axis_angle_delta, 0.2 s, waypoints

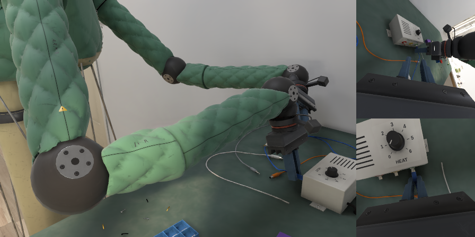R 657 -453 832, 15 -24 -96, -84 -54 0, 9. L 744 -318 909, -33 -85 -41, -78 1 62, 26. Camera 303 -1031 1252, 11 92 -37, 99 -14 -6

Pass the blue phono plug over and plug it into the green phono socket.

right position: 0.0 0.0 -0.1; rotation: -0.73 -0.68 -0.09 0.8; gripper: 0.0
left position: 0.1 -0.1 -0.1
